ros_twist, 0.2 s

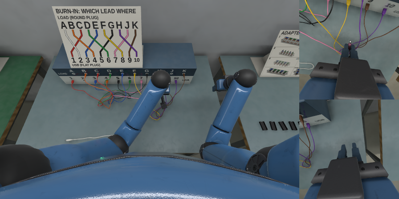R 503 -367 161, 38 0 -92, 0 -100 1, 21. L 476 -47 149, 27 -1 -96, 1 -100 2, 8. Base. Head 0 62. Camera 95 0 803, 47 0 -88, 0 -100 0

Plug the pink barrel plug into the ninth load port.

right_twist: {linear: {x: 0.000, y: 0.000, z: 0.000}, angular: {x: 0.00, y: 0.00, z: 0.00}}
right_gripper: {position: 0.021}
left_twist: {linear: {x: 0.130, y: -0.168, z: -0.010}, angular: {x: 0.03, y: 0.06, z: 0.00}}
left_gripper: {position: 0.000}
cmd_vel: {linear: {x: 0.000, y: 0.000}, angular: {z: 0.00}}
head: {pan: 0.00, tilt: 0.00}
